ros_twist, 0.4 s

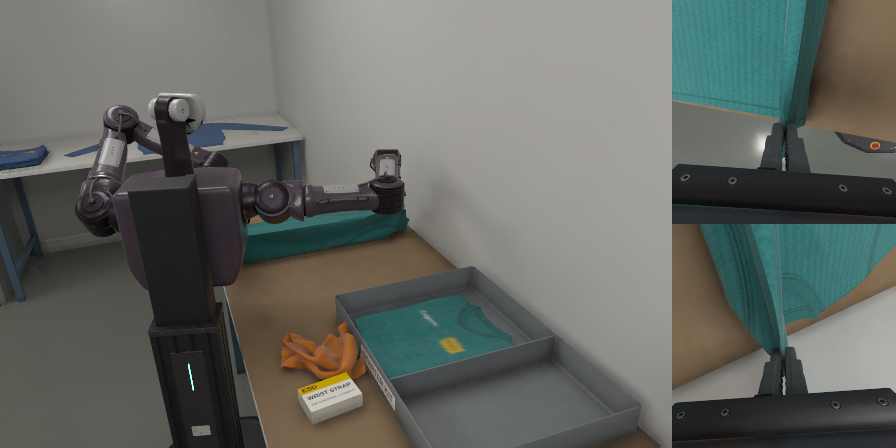R 520 -624 901, 52 -25 -82, 85 22 48, 3. L 367 -32 904, 24 7 -97, -94 -25 -24, 3. Base. Camera -1258 -342 1645, 91 -3 -40, -6 -100 -5

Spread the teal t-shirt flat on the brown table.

right_twist: {linear: {x: -0.055, y: -0.014, z: -0.060}, angular: {x: 0.02, y: -0.04, z: 0.00}}
right_gripper: {position: 0.000}
left_twist: {linear: {x: -0.055, y: -0.014, z: -0.060}, angular: {x: 0.00, y: -0.03, z: 0.00}}
left_gripper: {position: 0.000}
cmd_vel: {linear: {x: 0.000, y: 0.000}, angular: {z: 0.000}}
